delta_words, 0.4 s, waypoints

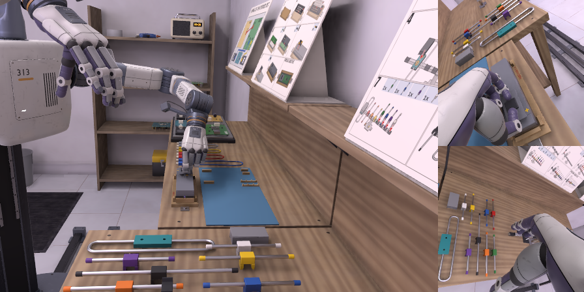R -211 95 589, 0 100 0, 93 0 -38, 96, tips 15 -12 123, 21 106 124, 4 106 125, -13 107 122, -28 104 102. L -86 383 1007, -13 99 -2, -8 0 100, 7, tips 18 -31 106, 18 -62 108, 6 -44 67, -10 -41 59, -22 -41 54. Base. Camera 1210, 1 28 96, 100 -5 0

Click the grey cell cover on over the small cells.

L down 10 tipaway 0 close 4t500498499i501503499m500500500r500501501l501500500 B500500500
